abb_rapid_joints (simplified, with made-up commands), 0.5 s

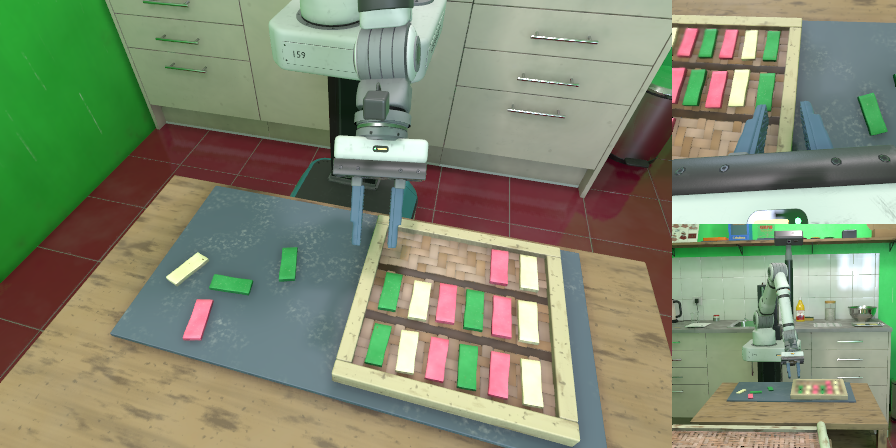R joints -27 39 119 27 -24 -14, 618 239 850, 68 14 -72, 20 -98 0, 33. Torso joints 485. Camera 955 308 1242, -64 -23 -73, -31 95 -2
MoveAbsJ [-27.1,39.4,118.7,27.4,-23.5,-14.1], v10, fine, tool0;
g_MoveTo 33.3;
Set_torso [485.1];

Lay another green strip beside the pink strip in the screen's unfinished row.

MoveAbsJ [-11.8,40.2,120.7,-10.4,-25.1,5.3], v400, fine, tool0;
